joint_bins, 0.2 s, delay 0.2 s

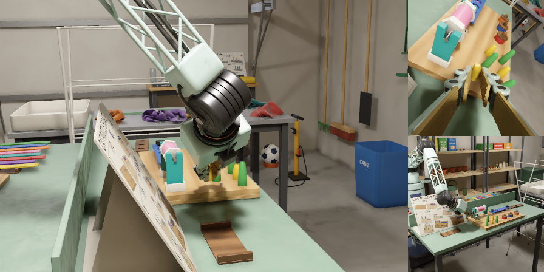R joints 5 67 74 67 61 19, 1005 192 83, 10 80 -59, 92 16 36, 19. Torso joints 228. Base. Camera 793 -897 396, 18 96 -20, 98 -18 -2

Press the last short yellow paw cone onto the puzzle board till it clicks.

127 131 123 130 127 161 0 128 128 128 128
